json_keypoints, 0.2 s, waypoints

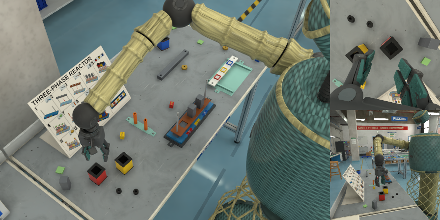R 704 238 147, -1 0 -100, 92 39 -1, 56. Base. Camera 153 737 1253, 29 -57 -77, -89 -46 0
{"arm": {"points": [705.1, 238.3, 266.5, 668.6, 223.1, 147.0, 738.6, 252.6, 146.0]}, "base": [0.0, 0.0, 0.000]}

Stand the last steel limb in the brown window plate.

{"arm": {"points": [735.8, 281.3, 254.3, 700.8, 265.4, 134.5, 769.6, 297.3, 134.1]}}
